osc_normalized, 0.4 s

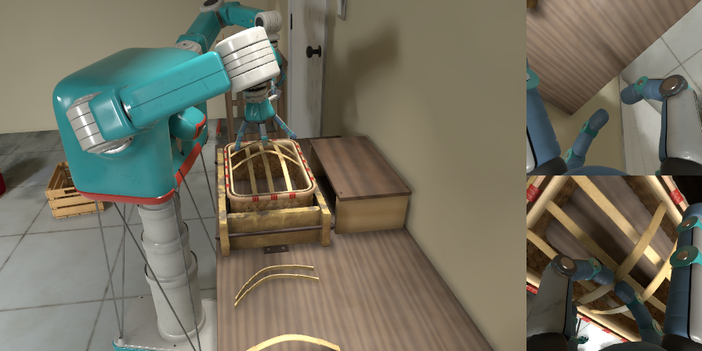R 321 41 179, 12 3 -99, 26 -97 0, 6, tips 0 -10 111, 83 0 119, 0 10 111, -75 0 122. L 295 385 227, 0 0 -100, -97 -25 0, 21, tips 0 17 111, 96 0 109, 0 -17 111, -96 0 109. Base. Camera 467 -929 628, -14 86 -49, 99 14 -3

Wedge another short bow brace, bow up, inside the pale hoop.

[-0.005, -0.003, -0.040, 0.036, -0.155, -0.006, 1.00, 0.000, 0.000, 0.000, 0.000, 0.000, 0.000, 0.000, 0.000, 0.000, 0.000, 0.000, 0.000, 0.000, 0.000, 0.000, 0.000, 0.000, 0.000, 0.66, 0.000, 0.000, 0.000, 0.000, 0.000, 0.000, 0.000, 0.000, 0.000, 0.000, 0.000, 0.000, 0.000, 0.000, 0.000]
